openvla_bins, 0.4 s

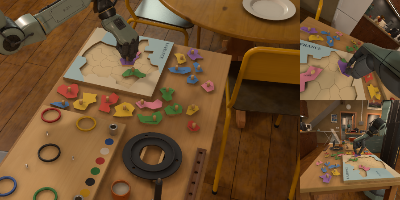R -83 -163 1535, 0 73 68, 75 45 -48, 0, tips 20 44 148, 22 70 150, 8 54 76, -14 52 68. Base. Camera 1019, 4 -73 -68

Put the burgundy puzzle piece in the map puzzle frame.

106 135 142 126 174 171 0 128 128 128 128 128 128 128 128 128 128 128 128 128 128 128
